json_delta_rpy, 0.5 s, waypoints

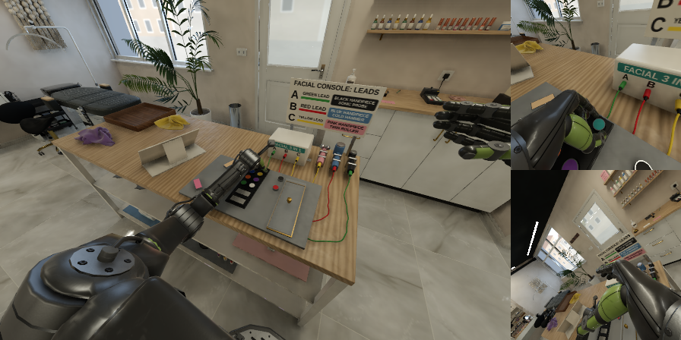R 430 -95 461, -2 99 -10, 99 3 10, 96, tips 15 -12 123, 21 106 124, 4 106 125, -13 107 122, -28 104 102. L 669 331 44, 44 -29 -85, -56 -83 0, 17, tips 15 -24 124, 15 -68 125, 7 -45 62, -10 -42 56, -22 -42 51. Base. Camera 97 43 570, 66 38 -65, 50 -87 0

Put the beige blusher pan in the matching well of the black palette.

{"right": {"position": {"x": -0.1, "y": -0.4, "z": 0.0}, "rotation": {"roll": 0.0, "pitch": -0.1, "yaw": 0.0}}, "left": {"position": {"x": -19.2, "y": 66.8, "z": 26.8}, "rotation": {"roll": 0.6, "pitch": 0.9, "yaw": 6.8}, "grip": 0.27, "thumb": {"thumb_x": 0.0, "thumb_y": 6.0, "thumb_z": 0.0}, "index": {"index_x": 0.0, "index_y": -6.0, "index_z": 0.0}, "middle": {"middle_x": 0.0, "middle_y": 1.2, "middle_z": 11.0}, "ring": {"ring_x": 0.0, "ring_y": 2.3, "ring_z": 6.4}, "little": {"little_x": 1.0, "little_y": 2.5, "little_z": 8.0}}, "base": {"forward": 0.3, "left": 0.2, "turn_left": 0.0}}
